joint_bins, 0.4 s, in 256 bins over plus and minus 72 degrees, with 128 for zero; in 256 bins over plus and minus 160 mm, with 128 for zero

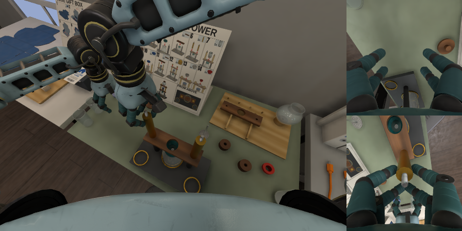R joints 146 -5 -117 99 -31 63 119, 323 84 1019, -1 0 -100, -72 70 1, 21, tips 18 -18 130, 19 19 131, -19 8 127, -19 -5 127. L joints 82 57 -85 107 -95 90 4, 463 240 892, 0 0 -100, 71 -71 0, 62, tips 19 39 131, 19 -39 131, -19 -39 131, -19 39 131. Torso joints 650. Base. Head 0 58. Camera 122 2 1336, 53 0 -85, 0 -100 0

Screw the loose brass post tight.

128 128 128 128 128 128 128 97 129 119 129 128 136 128 128 142 131 128 112 132 128 128 128 128 128 128 128 142 128 128 128 128 128 128 128 128 128 128 128 128 128 128 128 128 128 128
